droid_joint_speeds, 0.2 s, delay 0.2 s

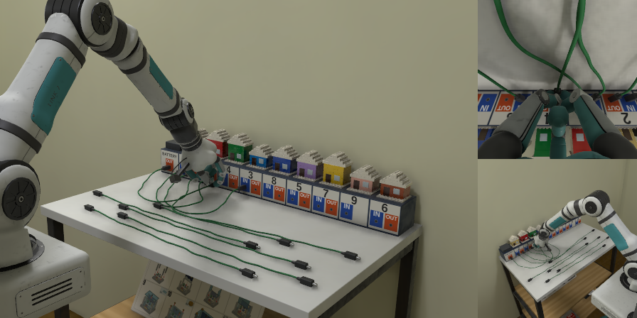R joints -13 35 96 -24 18 -2, 749 134 31, 55 0 -84, 67 59 44, 17, tips 0 14 125, -14 9 108, 9 7 143, 15 -19 82, -9 -6 143. Torso joints 541. Base. Camera -357 -831 504, 76 60 -27, 62 -78 2

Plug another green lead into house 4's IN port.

[0.02, 0.08, -0.15, 0.10, 0.06, -0.12, 0.86, 0.000, 0.000, 0.000, 0.000, 0.000, 0.000, 0.000, 0.000, 0.000, 0.000, 0.000, 0.000, 0.000, 0.000, 0.000, 0.000, 0.000, 0.000, 0.00]
